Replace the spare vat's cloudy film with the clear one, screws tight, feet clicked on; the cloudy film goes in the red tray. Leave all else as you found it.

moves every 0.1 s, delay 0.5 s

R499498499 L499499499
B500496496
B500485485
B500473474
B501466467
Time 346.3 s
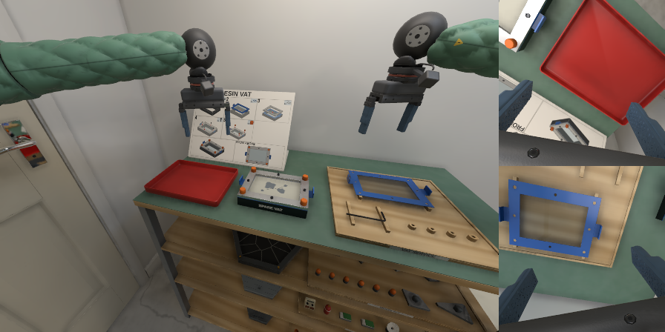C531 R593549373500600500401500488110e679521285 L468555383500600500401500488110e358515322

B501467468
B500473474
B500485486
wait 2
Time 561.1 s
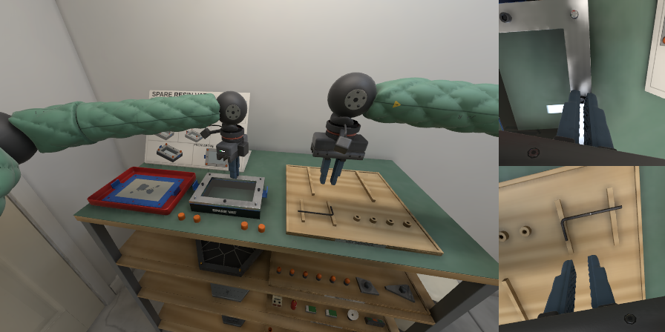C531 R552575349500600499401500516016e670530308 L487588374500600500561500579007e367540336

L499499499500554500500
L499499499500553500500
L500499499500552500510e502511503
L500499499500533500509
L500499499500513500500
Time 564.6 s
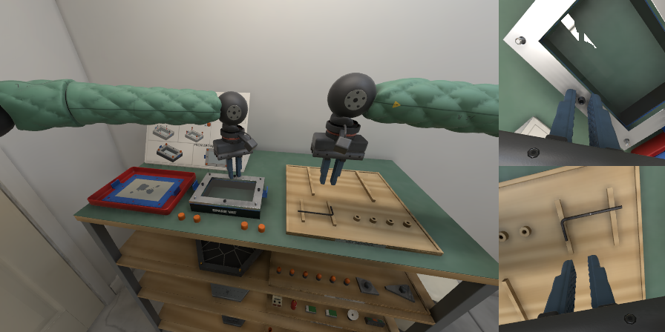C531 R552575349500600499401500516016e670530308 L488588374500600500421500438016e369521332

hold
hold
hold
L499499499500523500500
L499499499500547500500e499518507
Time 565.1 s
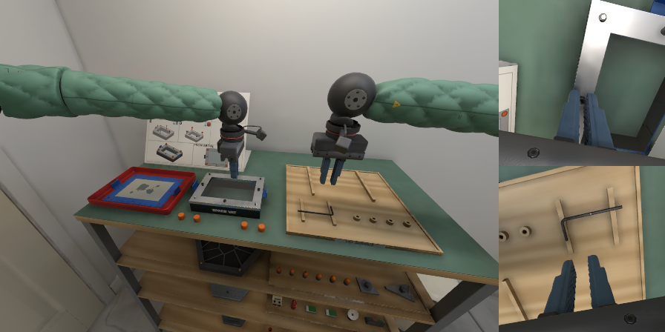C531 R552575349500600499401500516016e670530308 L487587375500600500485500401007e370514330

L499499499500556500500
L499499499501557500500e499520507
L500499499500555500500
L500499499500553500500e501518507
L500499499500553499500
L499499499500553499500e500517505
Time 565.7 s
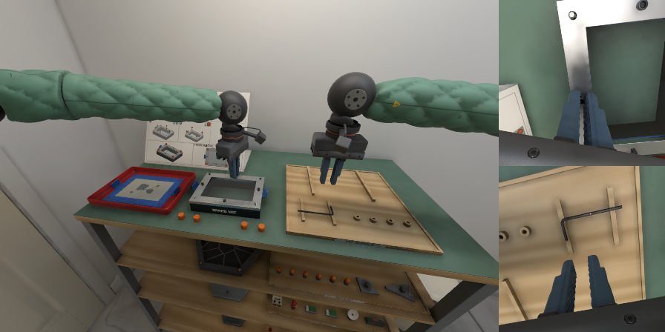C531 R552575349500600499401500516016e670530308 L487587374500600500434500425007e369519331

L499499499500554500500
L500499499500554500500
L500499499500554500500e500516505
L500499499500554500500
L500499499500555500500e501515505
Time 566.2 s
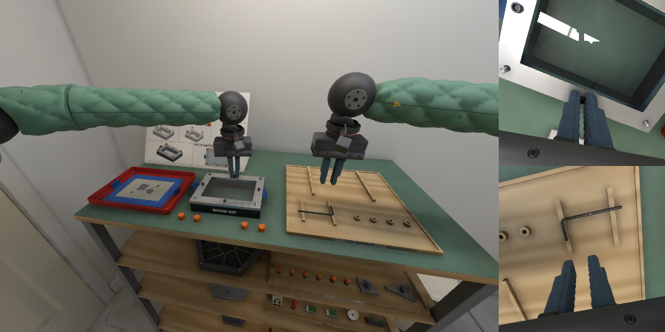C531 R552575349500600499401500516016e670530308 L487587374500600500401500517007e368527333

L500499499500554499500
L500499499500554499500e501515504
L500499498500553500500
L500499498500554500500e502513504
L500499498500554500500
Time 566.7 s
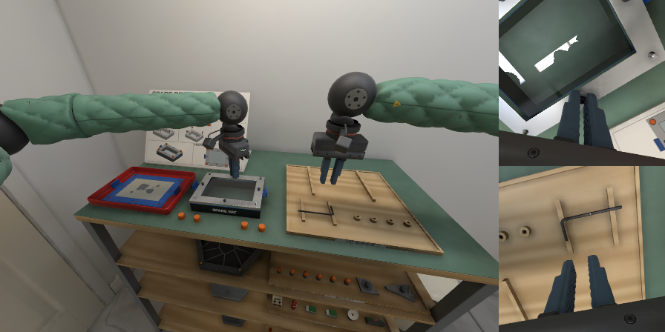C531 R552575349500600499401500516016e670530308 L487588374500600500463500593007e368534335

L500499498500554500500e502513504
L500499498500554499500
L500499498500554499500e502512503
L499499498500553500500
L499499498500554500500
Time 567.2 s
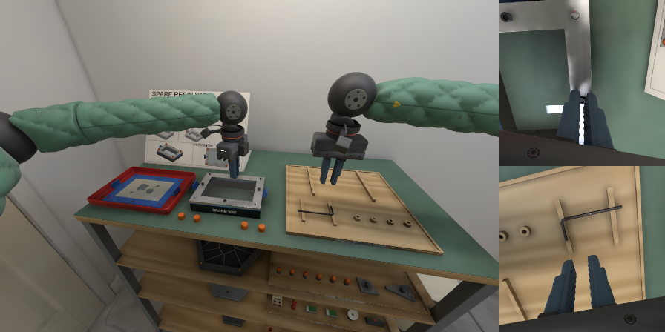C531 R552575349500600499401500516016e670530308 L487588374500600500560500580007e368540336

L499499498500555500500e502512503
L500499498500553500500
L499499498500551500510
L499499498500534500509e501509502
hold
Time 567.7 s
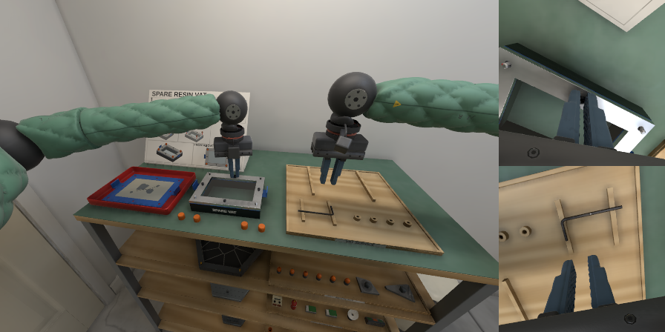C531 R552575349500600499401500516016e670530308 L487587374500600500599500490007e367545337

L499499499500502500500
L500499499500498500500
L500499499500479500500
L499498499500459499500e501496500
L499498499500449499500
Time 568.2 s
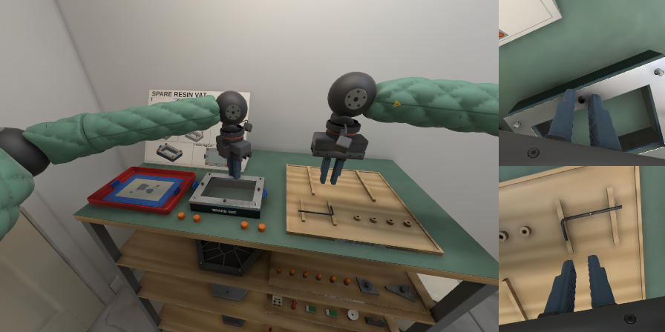C531 R552575349500600500401500516016e670530308 L487588374500600501570500428016e368548337

L499498499500446500500e501493500
L499499499500445500500
L499498499500446500500e502493500
L499499499500447500500
L500498499500446500500e501493500
